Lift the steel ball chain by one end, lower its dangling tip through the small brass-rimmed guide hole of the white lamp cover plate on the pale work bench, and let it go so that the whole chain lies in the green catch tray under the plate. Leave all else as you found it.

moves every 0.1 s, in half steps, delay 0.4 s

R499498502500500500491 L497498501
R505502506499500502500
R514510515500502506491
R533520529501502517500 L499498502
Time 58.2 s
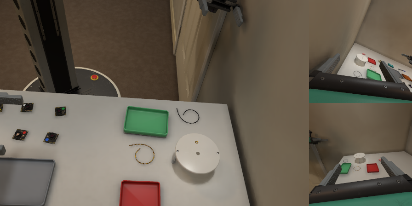C550 R446611323600507506507493401110e337630391 L565608424503507400403476495110e537605568

R555530546502504528491
R566534556503506532500e498482472
R569532559502506534491e513486466
R569528559502504534500e529488461
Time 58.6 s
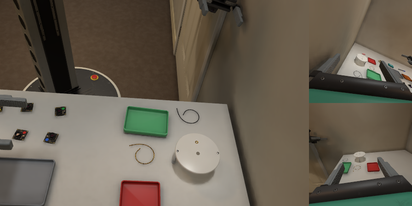C550 R450614326599514506507493400092e336629390 L565608424503507400403476495110e537605568

R568526559502504534491e547496464
R568526559502506534500e566506470
R568526559502506534490e579512474
R566530558502504534500e591514478
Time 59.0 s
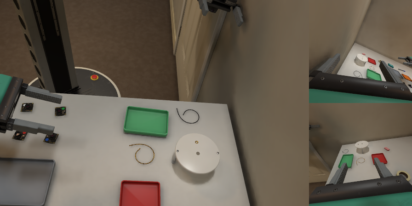C550 R464621337594535502504496400074e337627386 L565608424503507400403476495110e537605568

R563532560502504534491e597512484
R565538560502506534500e602510490
R564544558502506534491e604508497
R560550556503504532500e601508504
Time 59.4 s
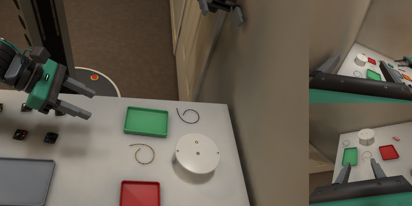C550 R479627350582558500501498400055e350628379 L565608424503507400403476495110e537605568

R557554553503504530493
R553560550503504530500
R550564549502504528500
R539560542501504523500
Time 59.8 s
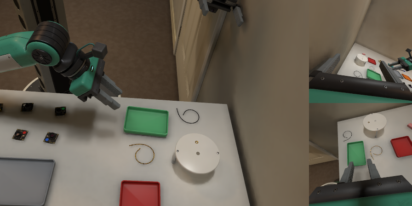C550 R494636363564577498497499400037e371630377 L565608424503507400403476495110e537605568

R530550532501502517500
R521534521501500511500
R510522514500502506500
R504512508
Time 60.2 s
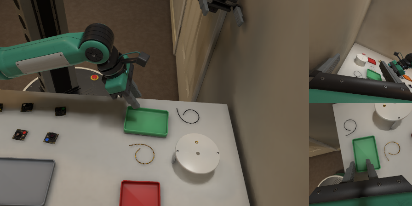C550 R506650374546589498494500400030e391631380 L565608424503507400403476495110e537605568

R501502503500500500500
hold
R497498501
hold
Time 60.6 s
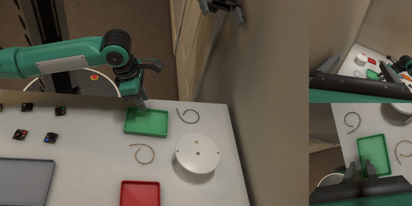C550 R511658378538592497493500400030e399631383 L565608424503507400403476495110e537605568

hold
hold
R496496501
hold
R496498499
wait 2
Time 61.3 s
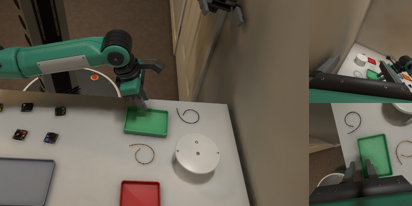C550 R511658378538592497493500400030e400631383 L565608424503507400403476495110e537605568

R497508501500500500494e503504509
R499520502
R499526502
R498524499
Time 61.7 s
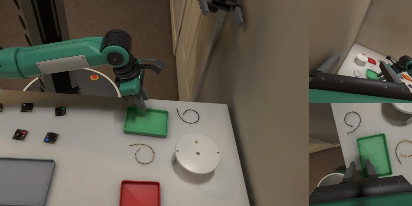C550 R511658378538592497493500400030e400631383 L565608424503507400403476495110e537605568

R498516499
R498510499
hold
R497500501
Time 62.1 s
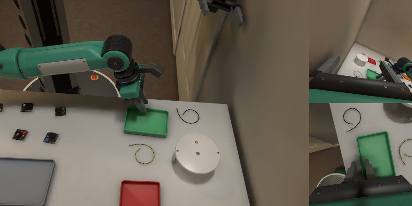C550 R511662378538592497493500400024e399632385 L565608424503507400403476495110e537605568

R497500501500500500476
hold
hold
hold
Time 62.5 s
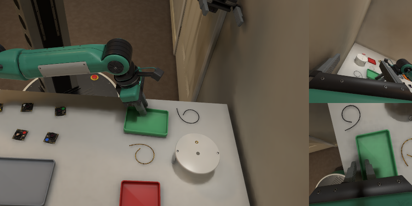C550 R511665378538592497493500400024e399632385 L565608424503507400403476495110e537605568

R498496499
R498484499
R498474499
R506476495
R514484490
